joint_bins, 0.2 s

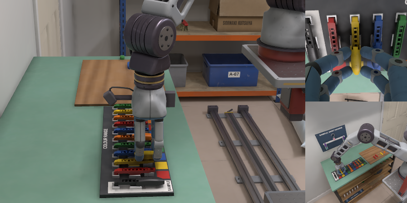R joints -46 53 82 0 45 137, 727 472 43, 0 0 -100, -1 -100 0, 13, tips 19 -15 146, 18 14 146, -18 14 146, -18 -14 146. Torso joints 434. Base. Camera 798 1325 511, -8 -92 -38, -100 8 2

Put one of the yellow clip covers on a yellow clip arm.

128 129 128 128 127 128 0 128 128 128 128 128 128 128 128 128 128 128 128 128 128 128 128
